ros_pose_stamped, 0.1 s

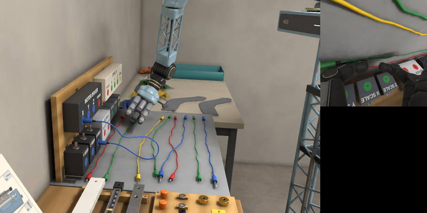R 738 -235 21, 54 28 -79, 8 92 38, 23, tips 0 -24 158, 30 124 157, 0 22 160, -30 124 157. Base. Camera 880 1143 529, -18 -94 -30, -98 18 4
pose: {position: {x: 0.7382, y: -0.2352, z: 0.0207}, orientation: {x: 0.094, y: 0.942, z: 0.175, w: 0.270}}
gripper: {position: 0.0235}
thumb: {thumb_x: 0.0000, thumb_y: -0.0245, thumb_z: 0.1578}
index: {index_x: 0.0303, index_y: 0.1242, index_z: 0.1571}
middle: {middle_x: 0.0000, middle_y: 0.0223, middle_z: 0.1598}
ring: {ring_x: -0.0303, ring_y: 0.1245, ring_z: 0.1571}
base: {forward: 0.0000, left: 0.0000, turn_left: 0.000}

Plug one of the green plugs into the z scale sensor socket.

pose: {position: {x: 0.7167, y: -0.2291, z: 0.0216}, orientation: {x: 0.093, y: 0.942, z: 0.176, w: 0.269}}
gripper: {position: 0.0233}
thumb: {thumb_x: 0.0000, thumb_y: -0.0246, thumb_z: 0.1578}
index: {index_x: 0.0303, index_y: 0.1245, index_z: 0.1568}
middle: {middle_x: 0.0000, middle_y: 0.0229, middle_z: 0.1601}
ring: {ring_x: -0.0303, ring_y: 0.1244, ring_z: 0.1572}
